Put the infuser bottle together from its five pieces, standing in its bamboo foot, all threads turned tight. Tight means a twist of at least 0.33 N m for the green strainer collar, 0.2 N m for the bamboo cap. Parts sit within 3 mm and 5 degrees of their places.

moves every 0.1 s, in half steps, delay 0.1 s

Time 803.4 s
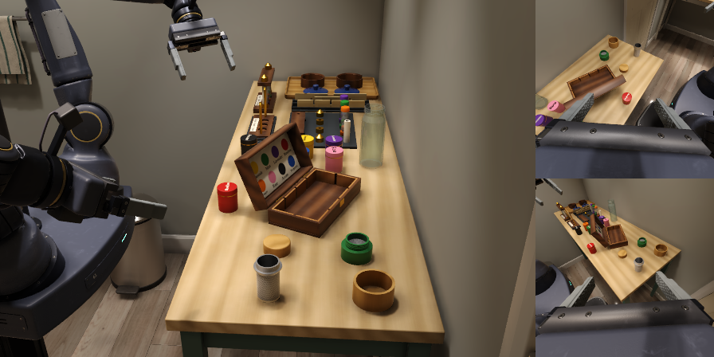C527 R453597426555554564575501434110e362536431 L467591561533568435409504458110e376538571

hold
B502502494
B509506479
B517510461
B523514448
L506502500 B523514447
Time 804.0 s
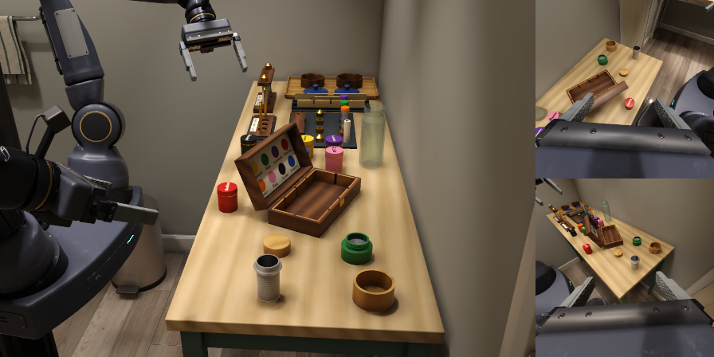C527 R451597422560554559569500428110e361536434 L476591555528568432406505466110e384538572

B520513453
B514509466
R494498500 B506504485
hold
hold
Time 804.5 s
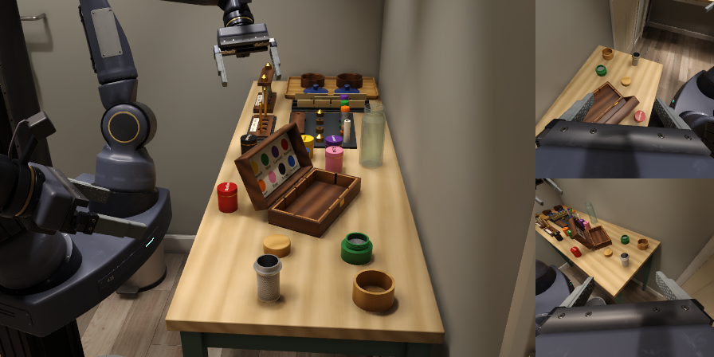C527 R450598416567554551560501420110e362536440 L492591545519568429403504478110e404538573

hold
hold
R510484503500500502494 L511492515500492502485
R523468508498502502500 L522484535502484504500
R543454517496502504500 L544486555504474504500
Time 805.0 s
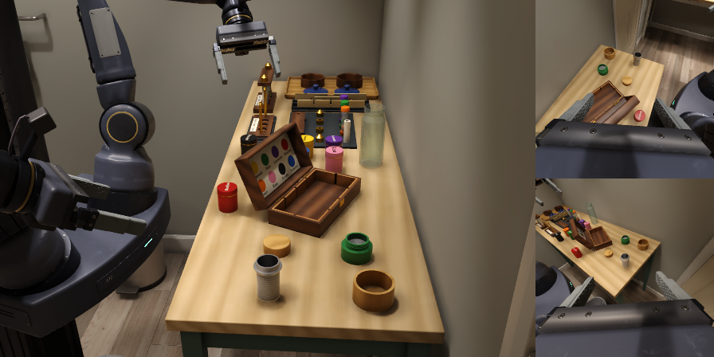C527 R451595416567555551560501420110e362536440 L493590548522569430404504474110e404538573

R560448524496502506500 L563496566504466506500
R580450529494502506500 L579508573507458508500
R592460532494502506500 L587520572507456510500
R596472534496504506500 L589530568507458510500
R599480535496504506500 L589538566507458508500
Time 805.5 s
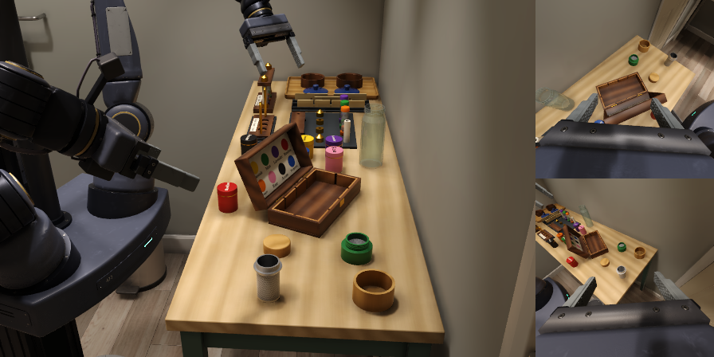C527 R471583424564561547558501419104e364536434 L512592566538574445418499442095e415536573

R599486537494504506500 L589542564506458506500
R599492537494502506500 L586544560507458508500
R601500537496502506500 L586548558507458508500
R601510535496504506500 L588552558507460508500
R596522534494504506500 L584552554506462506500
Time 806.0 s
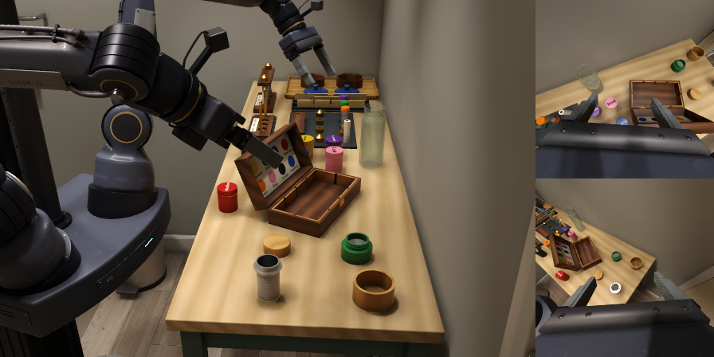C527 R499581434561567543556502417104e383540419 L537604583549580466446497416095e434538575

R592538534494504506500 L580550551506462506500
R584554530494504506500 L569544543506468506500
R576568527495504508500 L559538536504472504500
R566580524495504508500 L542528525502480502500
R557588520492504507500 L527516516502488502500
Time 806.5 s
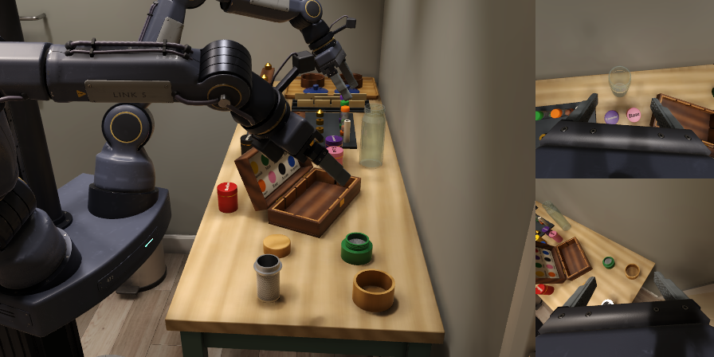C527 R523595443556574537553502415104e409546416 L556617595552584485474499404095e454545575

R549594517492504507500 L511506507502494500500
R541598513494502506500
R533604510496502506500e562542504
R529602508496504506500e558542504
R524602506494504506500e555542508
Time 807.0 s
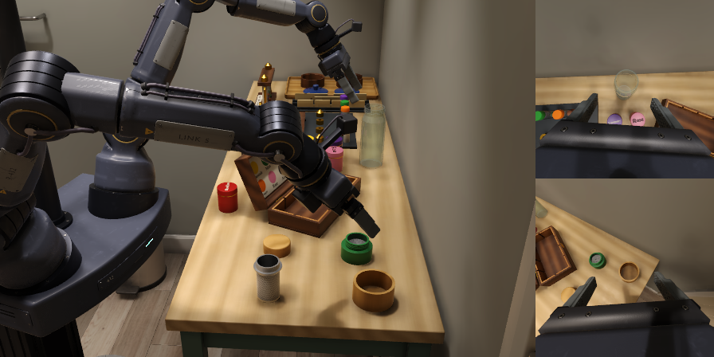C527 R536623447552579532551501414104e428556419 L559618597552584488478500403095e458547575

R518600507494502506500e551542511
R512588505496502506500e543538509
R510574503496502504500e537534508
R506552502498502502500
R502536500498502502500
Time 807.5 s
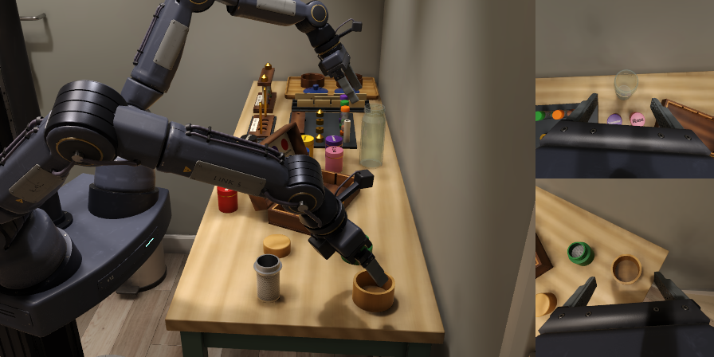C527 R541647449548584527549500413104e441566421 L559618597552584488477500403095e458547575

R500514498
hold
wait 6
R496498498
R494498496 L496496498
L494494498
